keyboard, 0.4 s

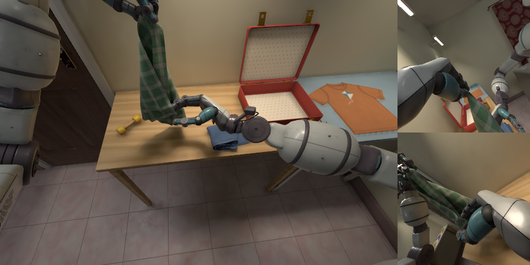R -70 393 360, -97 3 -26, -26 1 97, 40, tips 22 28 153, 30 88 155, 6 88 155. L -113 144 433, 66 74 -8, -75 66 -3, 0, tips 21 -53 153, 32 -64 155, 5 -59 153. Base. Head -6 54. Camera 600, 0 81 59, 100 0 0

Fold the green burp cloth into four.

R> d3 w1
